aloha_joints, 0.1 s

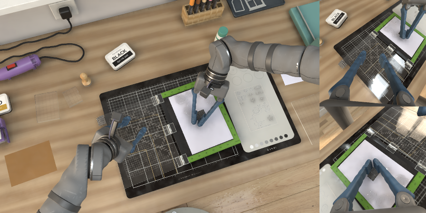R joints 83 52 -121 75 -65 81 -145, 459 -305 788, -34 55 -76, 85 53 0, 4. L joints 61 19 -79 89 -129 59 -21, 556 -118 842, 20 -61 -77, -95 -31 0, 44. Camera 345 -25 1768, 22 -20 -95, -61 -79 3
[1.064, 0.330, -1.385, 1.555, -2.257, 1.024, -0.371, 0.35, 1.454, 0.914, -2.109, 1.316, -1.129, 1.421, -2.524, 0.03]

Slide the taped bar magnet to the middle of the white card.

[1.064, 0.330, -1.384, 1.554, -2.256, 1.023, -0.372, 0.35, 1.451, 0.902, -2.107, 1.290, -1.128, 1.435, -2.538, 0.06]
